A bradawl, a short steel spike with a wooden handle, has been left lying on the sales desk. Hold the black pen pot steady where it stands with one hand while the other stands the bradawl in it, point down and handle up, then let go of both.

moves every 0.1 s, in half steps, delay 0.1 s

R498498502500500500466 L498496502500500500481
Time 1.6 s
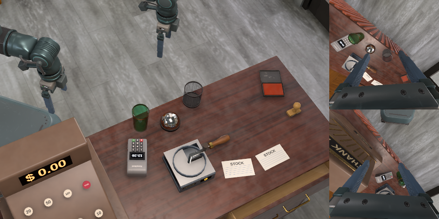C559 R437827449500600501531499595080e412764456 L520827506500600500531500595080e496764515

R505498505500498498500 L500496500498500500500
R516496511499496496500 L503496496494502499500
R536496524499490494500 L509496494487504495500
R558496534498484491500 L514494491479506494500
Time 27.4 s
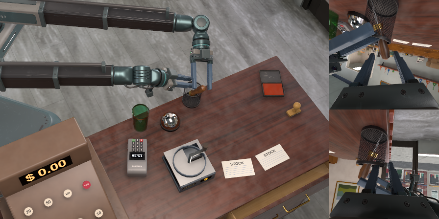C559 R551882509579554529465500594023e476848489 L558873493504539408594529516052e530848553

R496488499503500496500 L494482521492500498500
R493484496503500495500 L491472535488500500500
R487476495504500489500 L486460548484500499500
R479464494506500483500 L480452559480500498500
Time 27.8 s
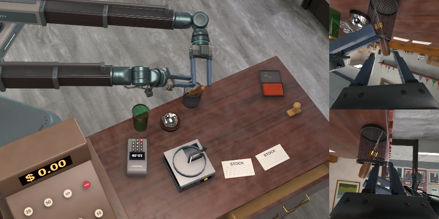C559 R550881509580552530465500594023e475848489 L557870497504535406594530515052e530848558

R471450494507500477500 L474452558480500498500
R462438496510500473500 L472456549482500500500
R462438498510500473500 L476466536486500499500
R465444499509500475500 L483476525492500500500
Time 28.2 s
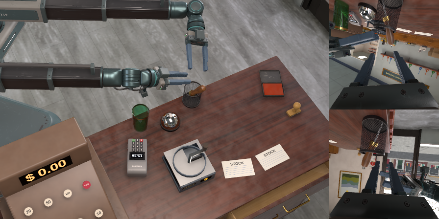C559 R544871507588536532466500594023e462848486 L552861510504520402594531511052e524848572

R476454499508500481500 L489486512496500499500
R484468501505500487500 L495490503
R490482500
R494490501
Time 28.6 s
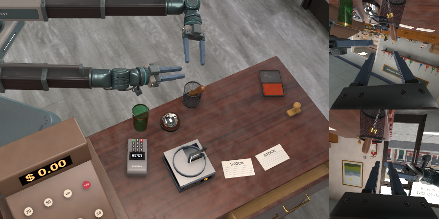C559 R539863508591524533466500594023e457848486 L551859513505517401595531510052e523848574

hold
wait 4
R496494499
R496494499500500498500
hold
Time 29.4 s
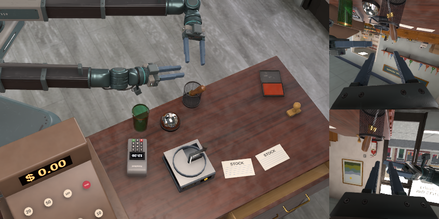C559 R539863508591523533466500594023e456848486 L551859513504517401595531510052e523848574

hold
hold
hold
hold
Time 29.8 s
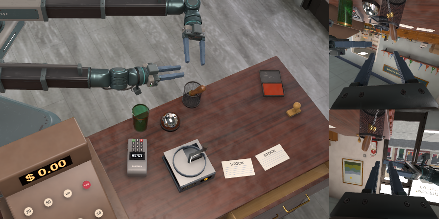C559 R539863508592523533466500594023e456848486 L551859513505517402595531510052e523848574

hold
hold
hold
hold
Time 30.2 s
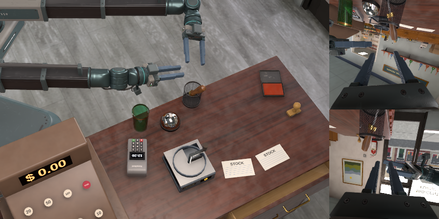C559 R539863508592523533466500594023e456848486 L551859513505517402595531510052e523848574

done
